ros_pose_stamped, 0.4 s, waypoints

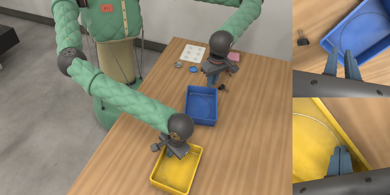R 989 38 19, -14 -7 -99, -89 -43 16, 0. L 770 304 123, 0 0 -100, 15 -99 0, 14. Camera 1433 -160 841, -67 17 -72, 27 96 -3
right_pose: {position: {x: 0.9891, y: 0.0380, z: 0.0195}, orientation: {x: 0.844, y: -0.531, z: -0.043, w: 0.068}}
right_gripper: {position: 0.0000}
left_pose: {position: {x: 0.7698, y: 0.3041, z: 0.1230}, orientation: {x: 0.997, y: 0.075, z: 0.001, w: 0.000}}
left_gripper: {position: 0.0140}

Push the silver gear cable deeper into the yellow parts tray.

right_pose: {position: {x: 1.0058, y: 0.0254, z: 0.0187}, orientation: {x: 0.893, y: -0.446, z: -0.030, w: 0.061}}
right_gripper: {position: 0.0028}
left_pose: {position: {x: 0.7694, y: 0.3042, z: 0.1233}, orientation: {x: 0.997, y: 0.075, z: 0.001, w: 0.000}}
